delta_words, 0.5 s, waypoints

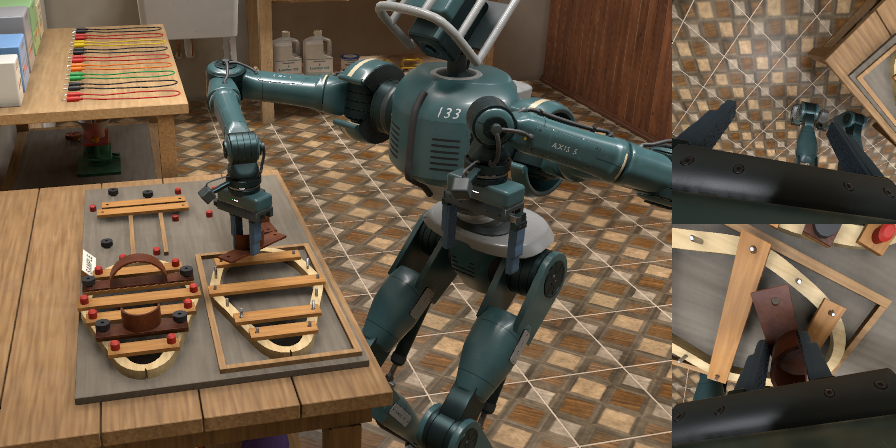R -178 760 1598, 0 100 0, -77 0 63, 36. L 222 581 1200, 0 100 0, -69 0 72, 110. Base. Camera 855, 0 41 91, 100 0 0

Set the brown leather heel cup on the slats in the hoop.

R right 43 down 2 near 140 cw 30 close 3 L right 0 tipaway 0 B500500500
